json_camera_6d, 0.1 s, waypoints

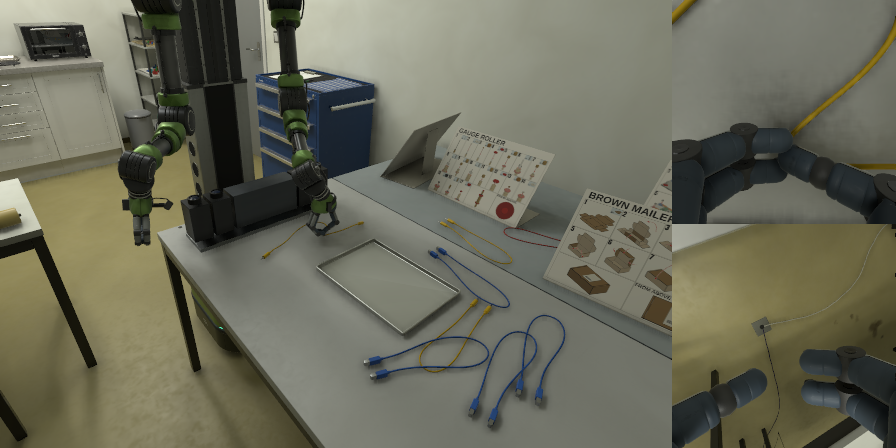R -556 60 1129, -1 99 15, 43 14 -89, 21, tips 0 -20 129, 12 19 130, -12 18 130. L -48 37 1368, -6 91 40, 87 -15 47, 0, tips 0 5 128, 12 -3 130, -12 -4 130. Base. Camera 1479, 3 -86 -51
{"right": {"position": [-0.556, 0.060, 1.129], "rotation": [0.904, -0.051, 0.424, 0.427, 0.141, -0.893], "gripper": 0.021, "thumb": [0.000, -0.020, 0.129], "index": [0.012, 0.019, 0.130], "middle": [-0.012, 0.018, 0.130]}, "left": {"position": [-0.048, 0.037, 1.368], "rotation": [-0.484, -0.383, 0.787, 0.873, -0.146, 0.465], "gripper": 0.000, "thumb": [0.000, 0.005, 0.128], "index": [0.012, -0.003, 0.130], "middle": [-0.012, -0.004, 0.130]}, "base": [0.000, 0.000, 0.000]}

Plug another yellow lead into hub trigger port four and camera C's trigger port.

{"right": {"position": [-0.556, 0.059, 1.129], "rotation": [0.904, -0.050, 0.424, 0.427, 0.141, -0.893], "gripper": 0.021, "thumb": [0.000, -0.020, 0.129], "index": [0.012, 0.018, 0.130], "middle": [-0.012, 0.018, 0.130]}, "left": {"position": [-0.047, 0.037, 1.368], "rotation": [-0.483, -0.382, 0.788, 0.873, -0.144, 0.465], "gripper": 0.021, "thumb": [0.000, 0.020, 0.129], "index": [0.012, -0.019, 0.131], "middle": [-0.012, -0.019, 0.130]}, "base": [0.001, 0.000, 0.000]}
